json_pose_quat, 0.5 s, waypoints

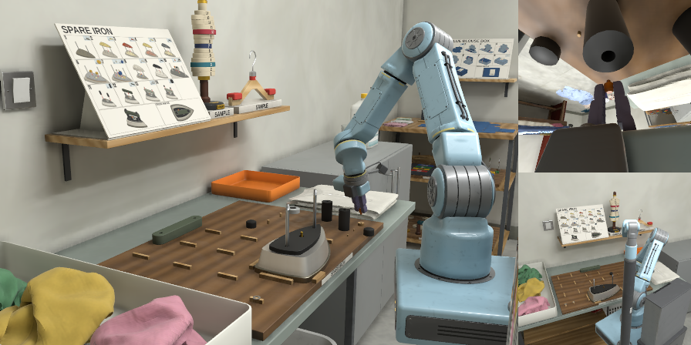R 275 -337 73, -20 -26 -94, 80 -59 0, 12. Base. Camera 223 1192 513, 22 -95 -22, -97 -23 0
{"arm": {"position": [0.275, -0.337, 0.073], "rotation": [0.074, 0.880, 0.444, -0.150], "gripper": 0.012}, "base": [0.000, 0.000, 0.000]}

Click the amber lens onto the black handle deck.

{"arm": {"position": [0.350, -0.249, 0.132], "rotation": [0.028, 0.966, 0.194, -0.171], "gripper": 0.000}}
